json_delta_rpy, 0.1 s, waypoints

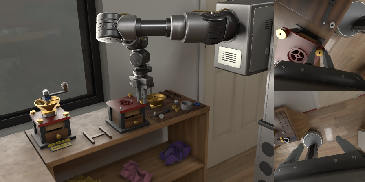R 454 -282 368, 0 0 -100, 0 -100 0, 110. L 372 392 129, 0 0 -100, -96 -28 0, 24. Base. Camera -781 1090 674, 81 -47 -35, -52 -85 -5

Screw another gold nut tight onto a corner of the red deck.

{"right": {"position": {"x": 0.2, "y": 0.0, "z": -0.2}}, "left": {"position": {"x": 0.1, "y": 0.0, "z": -0.2}, "rotation": {"roll": 0.1, "pitch": -0.2, "yaw": -28.5}, "grip": 0.00}}
